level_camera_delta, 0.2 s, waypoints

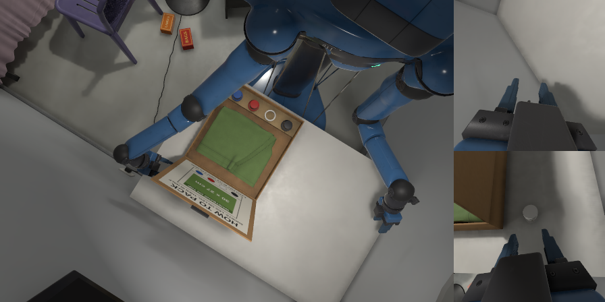R -254 1381 -7, 56 79 -25, -40 0 -91, 51. L 590 1262 -217, 4 78 -63, -3 63 78, 44. Base. Camera 1445, 0 100 5, 100 0 0

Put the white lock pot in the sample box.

R517502484500496501500 L500500500500500500500 B500500500
